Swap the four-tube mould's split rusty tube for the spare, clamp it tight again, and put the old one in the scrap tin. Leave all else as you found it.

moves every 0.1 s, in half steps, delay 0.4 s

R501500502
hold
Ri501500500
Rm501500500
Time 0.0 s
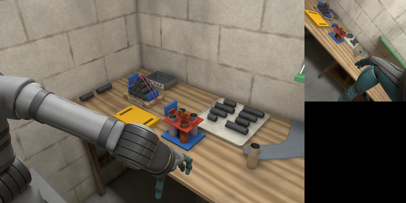C531 R507619355500600500568500574081t513490603i520589604m505590605e418555355

Ri502500500m502500500
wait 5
R500494500
R500480500e500482500
R501462502e500464500
R501450502e500450500
R501450502e502448499
R501462502e502456499
hold
hold
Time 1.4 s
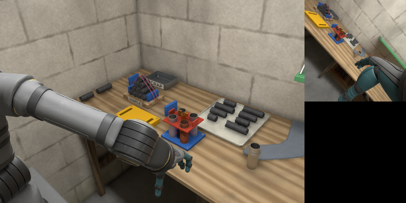C531 R507616355500600500568500574081t513490603i520589604m505590605e418553355

R500498500
hold
hold
hold
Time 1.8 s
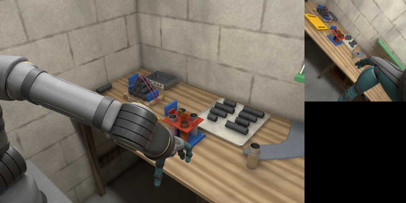C531 R507609355500600500568500574081t513490603i520589604m505590605e418545355

B501500500
B509503500
B521506499
B534510498
B545513497
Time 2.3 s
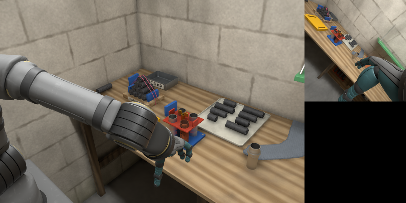C531 R507609355500600500568500574081t513490603i520589604m505590605e418545355

R503500503 B554515497
B559517497
B561517497
B560517497
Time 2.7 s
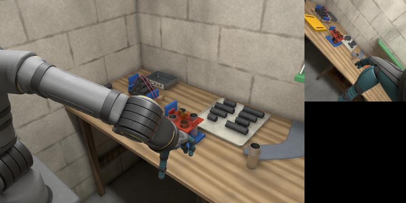C531 R510609362500600500568500573081t513490603i520589604m505590605e422545363

B556516497
B549514497
B539511497
B527508498
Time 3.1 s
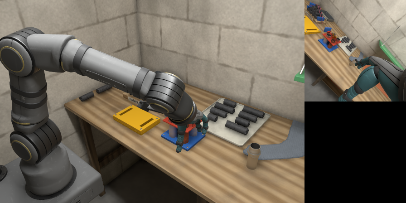C531 R522609384500600500568500573081t513490603i520589604m505590605e434545385

B514504499
hold
hold
hold
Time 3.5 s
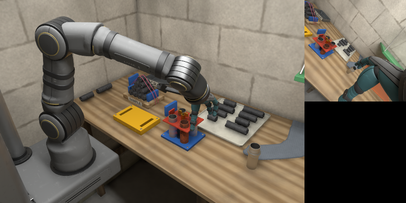C531 R533609403500600500569500572081t513490603i520589604m505590605e444545404

hold
R501500504500502500500i500499500
R499504511500510500500t500506501i500491501m500494500
R500508521500520500500t500511501i500486501m500488500
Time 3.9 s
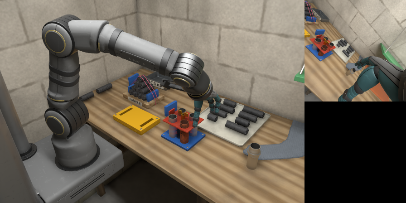C531 R534609405500600500569500572081t513490603i520589604m505590605e446545408

R497512534500532500500t500512501i500486501m500488500
R497516542500540500500t500512500i500489500m500488500
R495518546500544500500t500510500i500496500m500490500
R495518549500546500500t500505500i500496500m500495500
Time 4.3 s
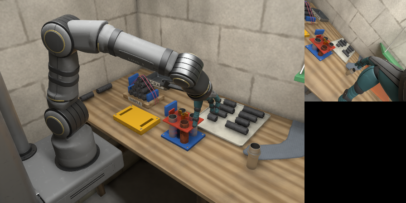C531 R534609406500600500571500571081t513491604i520586605m505589605e445545408

R495518549500548500500i501500500m500499500
R495518549500548500500t500507500i500496500m500498500
R495518549500546500500t500502500i500499500
R495518549500546500500t500505500i500497500m500497500
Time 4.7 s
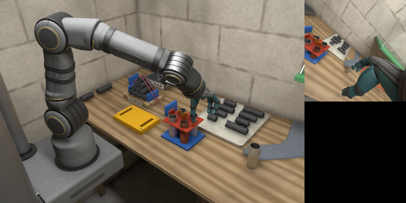C531 R533612412500600500584500554055t513505605i520571606m505574605e439544411

R496518551500548500500t500498500i500501500m500499500
R496518551500548500500
R498518549500548500500t500498500
R496518548500548500500
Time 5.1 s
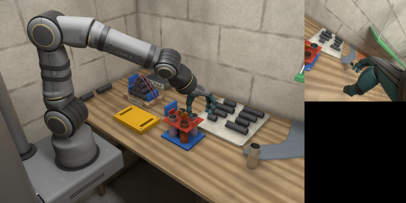C531 R532615420500600500596500528047t513511605i520569606m505571605e434543415

R496518548500548500500
R496518548502548499500
R498518547500548497500
R498518547500548497500
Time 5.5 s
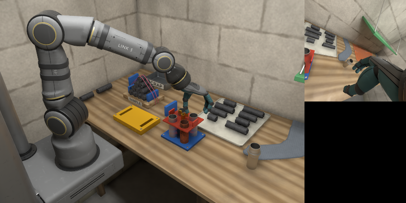C531 R531618429499600500600501500047t513509605i520570606m505569605e433543417

R498516547500548497500
R496516548502548499500
R496518548500548500500
R496520548500548500500
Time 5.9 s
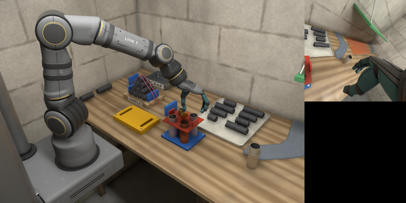C531 R530622437499600500596501472048t513509605i520570606m505569605e437543417

R496520548500548500500e580528508
R496520548500548500500
R496518548500548500500
R495518549500548500500
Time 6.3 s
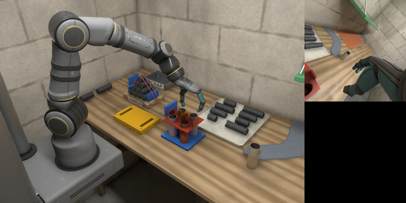C531 R529625446500600500584500446048t513509605i520570606m505569605e447545416

R495518549500546500500
R493520548500546500500
R495520546500546500500
R495520546500546500500
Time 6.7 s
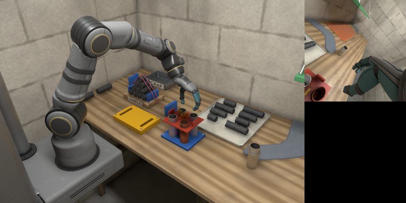C531 R528628454500600500565500424048t513509605i520570606m505569605e461550419

R496520548500546500500
R495518546500546500500
R495518544500544500500
R495516541500540500500
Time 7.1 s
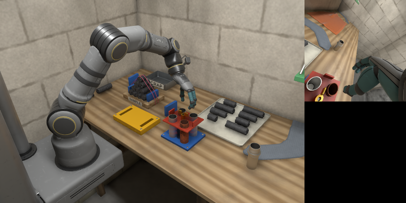C531 R527631463500600500541500409048t513509605i520570606m505569605e470558426

R496514532500532500500
R497510524500524500500
R498504513500514500500
R500502506
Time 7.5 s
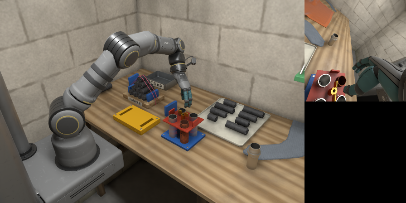C531 R526635471500600500514500401048t513509605i520570606m505569605e476567435

hold
hold
hold
hold
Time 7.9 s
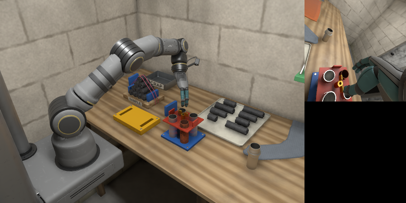C531 R526637476500600500498500400048t513509605i520570606m505569605e478573440

hold
R497520500t500505500i500495500m500495500
R494540500500496500500
R493558498t500505500i500495500m500495500
R494560500501496502500t500504500i500495500m500495500
R496556498t500504500
R499546498503494500500t500508499i500495499m500496499
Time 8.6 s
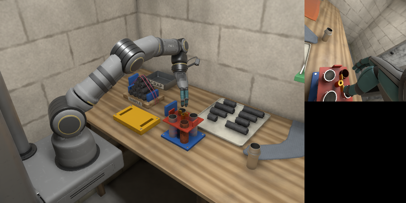C531 R525637476500600500497500400047t513510605i520569606m505569605e478573441

R499528498502470499500t500501500i500499500m500499500
R502512499502442499500t500501500e489470478
R500502497500422500500e481456469
R502498496500414500500t500499500
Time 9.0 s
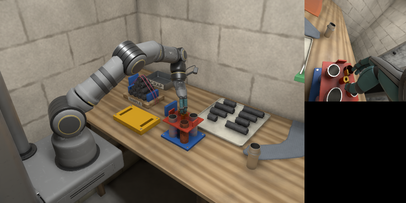C531 R524648476499600500499500400034t513515605i520562606m505562605e480575441

R500498497500414500500
R502498499500418500500i500499500
R502498499500420500500t499500500e476456460
R503498497500422500500
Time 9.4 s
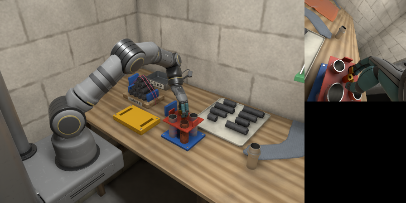C531 R524651475500600501526501404031t513518605i520562606m505561605e478572439

R503500497502426499500
R502500499502428499500i500499499
R502500499500432500500t499501500
R502498499500434500500
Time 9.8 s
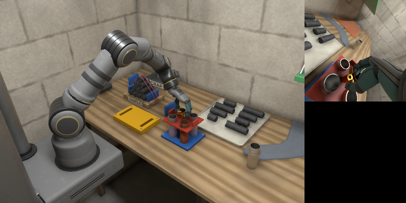C531 R524651475499600500570501429032t513517605i520562606m505561605e474563432

R503498500500440500500e483482467
R502498499500444500500i501499500
R502500499500450500500
R502500499500458500500
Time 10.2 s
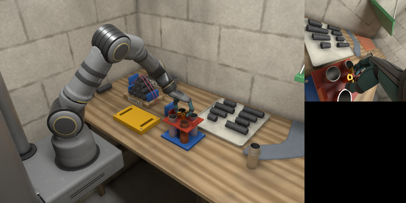C531 R525651475500600500594500466032t513517605i520561605m505561605e469557426

R503500500500474500500
hold
Rt498501499
Ri499499500
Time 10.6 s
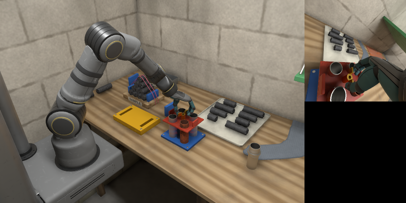C531 R525651475500600500600500500031t513517605i520561605m505561605e466554421

hold
Ri499499501
hold
Ri500500501
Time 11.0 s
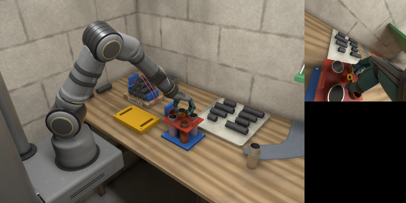C531 R525651475500600500599500512031t513517605i521561605m505561605e466554420

R502498499i500501500
Rt499502500
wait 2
R506498498t499495501i500505500m500505500
R510496494t499491501i500508500m500508500
R516496489t499490500
R521496485t499492500
R530498482t499494499
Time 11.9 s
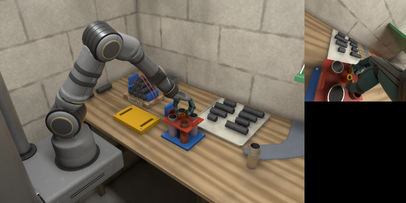C531 R525651475500600500599500511031t512518604i520561606m505561605e465554420

R541500483m500501500
R553500494t498500499
R559498507
R548498535502502499500t498505500
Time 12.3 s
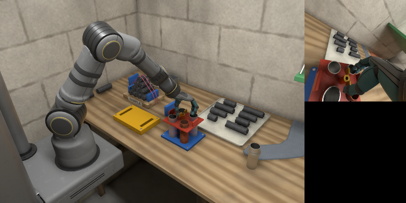C531 R527651473500600500599500511048t513508605i520569606m505569605e466554419

R530498556t499507500e537532518
R494500563t501507500
R462500554t503507500
R438498526500502500500t504505501
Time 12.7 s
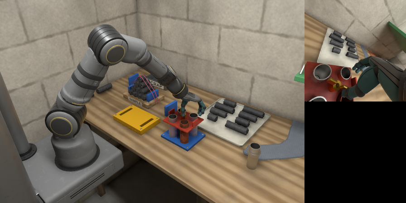C531 R535651472500600500599500511054t512502604i520569606m505570605e470557418

R431498496t504502501
R445498460t504500501
R469500437t503497500
R507500431t501495500
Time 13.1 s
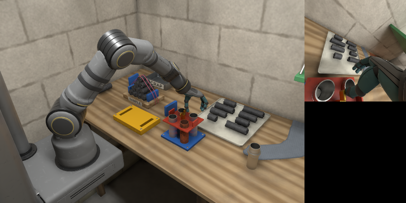C531 R537650481500600500599500511047t509510604i520569606m505570605e474560421

R539500441t499495500
R562500468500502500500t497495500
R571500500t496498500
R558500537t496501500e548538507
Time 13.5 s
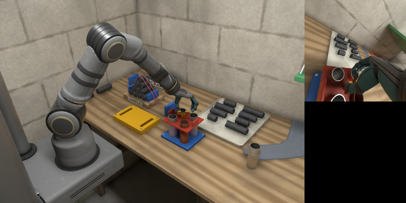C531 R527650477500600500600500510043t515514605i520569606m505570605e467554421

R534500561500502500500t497503500
R498498568t499504500
R466498558t501504500
R441498532t503504500
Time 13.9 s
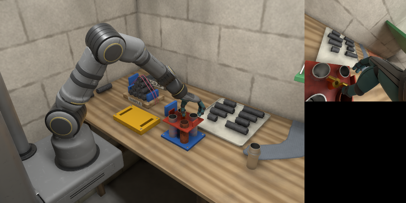C531 R535650471500600500600500509051t515505604i520569606m505570605e469556418

R430498502500502500500
R442500466t504500500
R463500442t503497500
R501500431t501496500
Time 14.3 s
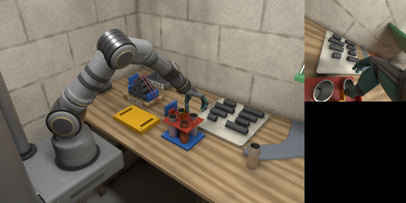C531 R537650481500600500600500508048t509509604i520569606m505570605e473560422

R533500437t499495500
R560500462t497496500e524514479
R571500494500502500500t496498500
R561500532t496501500
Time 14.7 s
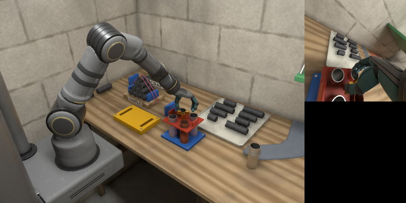C531 R527650478500600500600500507044t515513604i520569606m505570605e467555421

R539498558500502500500t497503501
R503498568t499505501
R470498563
R443498535t503504500
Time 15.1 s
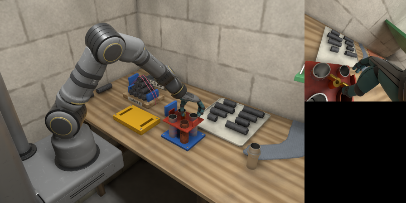C531 R535650470500600500600500507052t514505604i520569606m505570605e469556418

R431500506500502500500t504502500
R438500471t504500500
R459500446t503498500e461468476
R495500430500502500500t502496500e474478470
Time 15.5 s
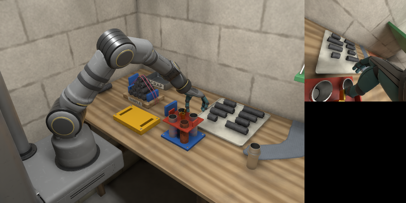C531 R537650480500600500600500506048t509509605i520569606m505570605e473560422

R528500434e492492470
R556500457t498496500
R570498490500502500500t496498499
R565498526t496500499
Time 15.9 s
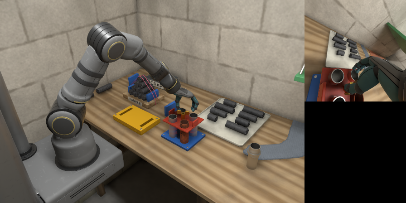C531 R527650478500600500600500506044t514513605i520569606m505570605e467555422

R546498553t496503499
R509500566
R475500566500502500500t500505500
R446498544t503504501
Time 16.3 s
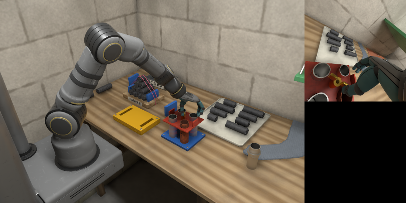C531 R534650470500600500600500505051t515506605i520569606m505570605e468555418

R432498513
R439498475t504500501
R459500449t503498501e462468477
R493500440500502500500t502497500e478480471
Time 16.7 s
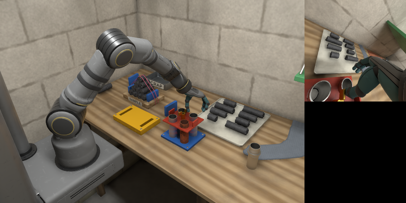C531 R538650479500600500600500504049t509508603i520569606m505570605e473560422

R523500446t500498500
R527500467
R518500484t499499500
hold
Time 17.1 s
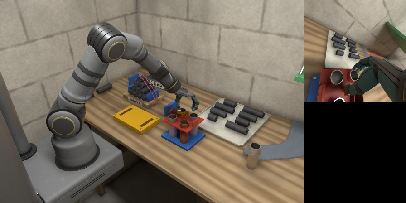C531 R528649478500600500600500503045t513511605i520569606m505570605e467555422

hold
hold
R500500500
hold
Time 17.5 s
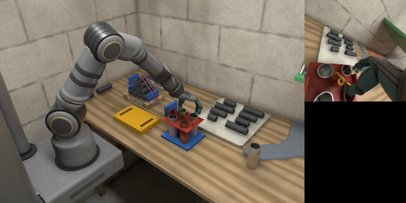C531 R531649471500600501600500503047t513510605i520569606m505570605e466554419

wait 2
R488508510500494500500t500502500i500498500m500497500
R477514520498488501500t500505500i500496500m500495500
R470518526498484501500m500495500
R470518523498484501500t500505500i500495500m500495500
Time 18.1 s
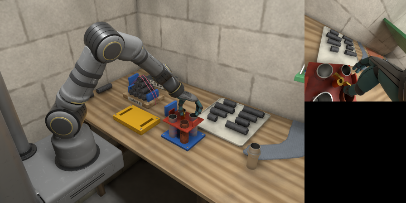C531 R531649471500600500600500502048t513509605i520569606m505570605e466554419

R480512517t500504500i500494500m500495500
Rt500504500i500494500m500495500
Rt500504500i500494500m500495500
Rt500504500i500493500m500495500
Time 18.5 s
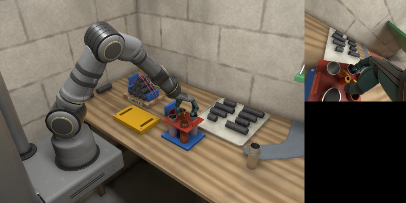C531 R527652474499600500600501509040t513513605i520566606m505565605e467554420

Rt500505500i500493500m500495500
Rt499505500i500493500m500495500
Rt499505500i500493500m500495500
Rt500505500i500493500m500495500
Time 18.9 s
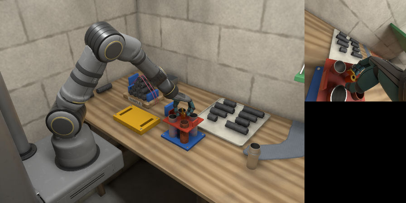C531 R525653476499600499599501513029t513517605i520559606m505559605e467554421

Rt500505500i500493500m500494500
Ri500498499m500494500
Rt500500499m500494500
Rt500507498i499493498m500498498
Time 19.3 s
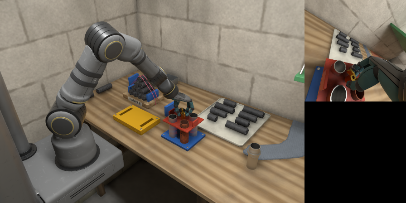C531 R525653476499600499599501512017t513523605i520551606m505553606e467554421

Rt501512497i499491498m500496497
Rt501516495i498489497m500495496
Rt501512497i498492497m500496498
R499496498m500495498
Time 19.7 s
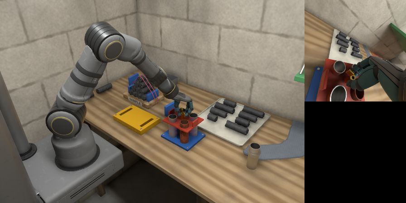C531 R525653476499600499599501512013t513523605i520549606m505549607e467554421

R502474499t502511497
R506452495500506500500
R522448486500518500500t502512497m499494497
R539460477500532500500
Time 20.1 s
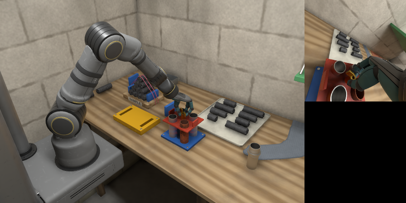C531 R525653476499600499599501512011t512525604i521547606m506550605e467554421

R552478471500542500500i498492497
R555488469500546500500t503514496
R555494469500548500500t503515495i498491497m500494497
R556498467499548498500e536528506
